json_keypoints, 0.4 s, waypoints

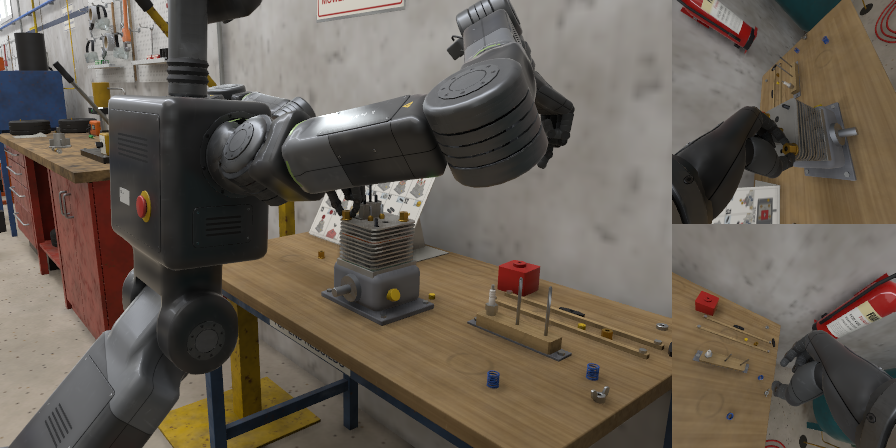R 412 -377 1113, 0 0 -100, 97 -26 0, 15, tips 15 26 124, 15 68 125, 6 43 74, -10 41 66, -21 40 59. L 371 32 967, 24 12 -96, -43 90 1, 4, tips 15 -32 124, 16 -60 124, 6 -44 72, -10 -40 64, -21 -39 57. Base. Camera -352 -892 1233, 58 78 -24, 80 -60 -1
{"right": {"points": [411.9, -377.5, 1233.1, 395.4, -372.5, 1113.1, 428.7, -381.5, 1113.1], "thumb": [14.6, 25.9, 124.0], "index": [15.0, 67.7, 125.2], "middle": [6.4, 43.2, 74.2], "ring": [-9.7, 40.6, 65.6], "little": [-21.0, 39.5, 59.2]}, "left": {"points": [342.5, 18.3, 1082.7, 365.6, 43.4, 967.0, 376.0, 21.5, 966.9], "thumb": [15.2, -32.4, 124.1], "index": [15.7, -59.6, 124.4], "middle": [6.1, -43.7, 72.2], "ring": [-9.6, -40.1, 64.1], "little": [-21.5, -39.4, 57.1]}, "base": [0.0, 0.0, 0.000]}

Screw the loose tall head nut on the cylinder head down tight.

{"right": {"points": [411.8, -376.5, 1233.2, 395.4, -371.7, 1113.2, 428.7, -381.1, 1113.2], "thumb": [14.7, 25.8, 124.0], "index": [14.8, 67.3, 125.2], "middle": [6.3, 43.3, 74.5], "ring": [-9.7, 40.5, 65.7], "little": [-20.7, 39.5, 59.3]}, "left": {"points": [340.8, 37.7, 1082.3, 373.1, 42.2, 966.4, 369.1, 22.6, 966.3], "thumb": [16.2, -48.3, 118.3], "index": [17.7, -46.2, 119.6], "middle": [6.2, -43.8, 67.7], "ring": [-9.5, -40.0, 60.0], "little": [-20.6, -39.9, 54.4]}, "base": [0.0, -0.2, 0.000]}
